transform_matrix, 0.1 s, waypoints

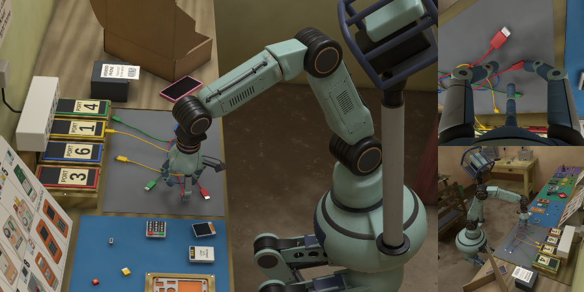R 474 150 29, 2 -14 -99, 79 62 -7, 49, tips 0 -33 146, 28 17 147, -28 16 147. Base. Camera 556 1529 1227, -9 -79 -61, -99 5 9
matrix: -0.619 0.785 0.024 0.474 0.775 0.616 -0.140 0.150 -0.125 -0.068 -0.990 0.029; gripper: 0.049; thumb: 0.000 -0.033 0.146; index: 0.028 0.017 0.147; middle: -0.028 0.016 0.147
base: 0.000 0.000 0.000

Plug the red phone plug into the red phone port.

matrix: -0.621 0.783 0.024 0.474 0.774 0.618 -0.141 0.151 -0.125 -0.069 -0.990 0.023; gripper: 0.050; index: 0.029 0.016 0.146; middle: -0.028 0.017 0.147
